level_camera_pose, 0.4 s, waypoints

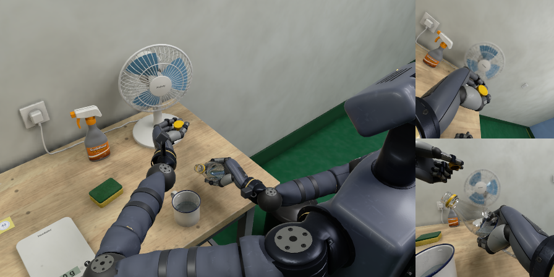R 1 900 862, -86 45 25, -7 -58 81, 15, tips 15 25 122, 21 61 124, 4 50 124, -12 56 121, -28 85 109. L -72 705 874, 63 9 77, 77 0 -63, 2, tips 15 -36 123, 16 -61 124, 6 -45 62, -10 -43 56, -22 -42 51. Camera 1849, 0 66 75, 100 0 0
R500725466414545525493442581015t500500500i500500500m500500500r500500500l500500500 L482676468563509577577500437002t500500500i500500500m500500500r500500500l500500500

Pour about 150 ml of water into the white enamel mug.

R500731466427558536476429566000t501517496i499492498m500495498 L482676468563509577577500437000t501482493i503515495m500500501l501501500
